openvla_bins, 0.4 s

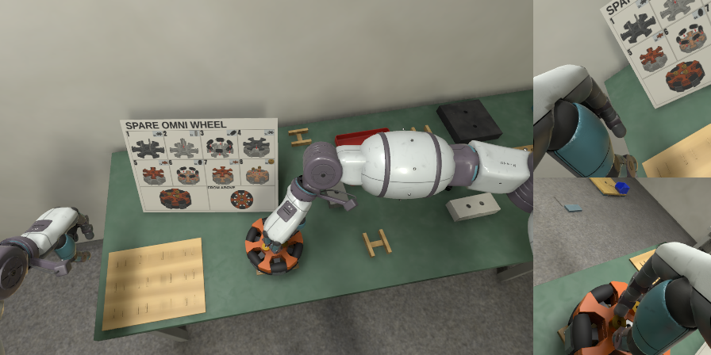R 42 166 831, 0 52 85, -77 54 -33, 3, tips 16 41 153, 27 75 155, 9 55 88. L -416 153 736, 3 51 86, 13 85 -50, 14, tips 21 -34 153, 23 -82 155, 8 -54 93. Base. Camera 1687, -3 -51 -86

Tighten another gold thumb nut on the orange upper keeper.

128 128 128 128 128 128 21 127 118 130 126 138 130 128 128 128 128 128 128 128 128 128 30 128 128 128 128 128 128 128 128 128 128 128 128
